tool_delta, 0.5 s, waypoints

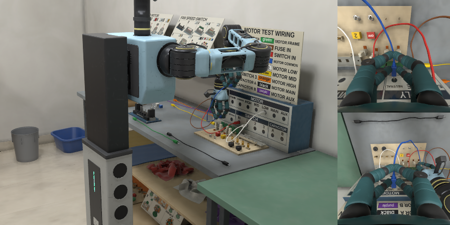R 266 360 1723, 0 100 0, -51 0 86, 0, tips 18 -4 129, 19 5 130, -19 11 131, -19 -11 131. L 247 550 1884, -1 100 -1, -51 0 86, 0, tips 18 3 131, 19 -6 132, -19 -10 131, -19 11 131. Base. Camera 1437, 0 27 96, 100 -1 0

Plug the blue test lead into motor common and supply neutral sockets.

R500500500t500522486i500466473m500462473r500538473 L479500523500498500500t500474483i500539469m500537472r500462474
